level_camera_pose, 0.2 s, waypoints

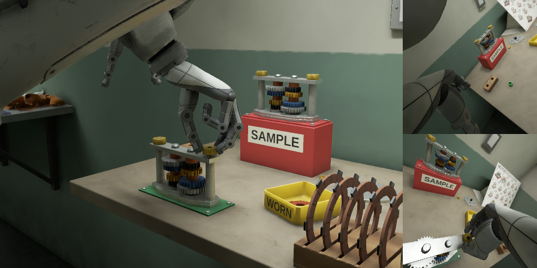R 11 189 737, 0 100 0, 99 0 11, 19, tips 16 33 134, 26 67 135, 6 68 135, -11 47 60. L -166 114 1059, 0 100 0, -92 0 -39, 104, tips 9 10 133, 25 -112 135, 6 -113 135, -11 -113 131. Camera 303, 0 23 97, 100 1 0
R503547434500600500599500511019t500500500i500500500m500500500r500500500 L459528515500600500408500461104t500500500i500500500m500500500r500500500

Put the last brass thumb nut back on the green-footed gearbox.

Rt500500499i501499500m501500500
